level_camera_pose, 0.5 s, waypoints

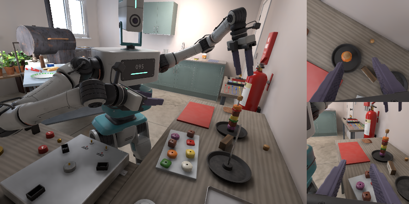R 18 224 570, 65 29 70, 71 9 -69, 53. L 454 134 760, 35 93 -10, 19 -17 -97, 65. Base. Camera 490, 3 39 92, 100 -6 0
R505556393565529570571509431053 L613534440535593490519483403065 B500500500

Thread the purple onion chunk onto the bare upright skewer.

R532590412557570544550513414053 L621539452536593490474500403065
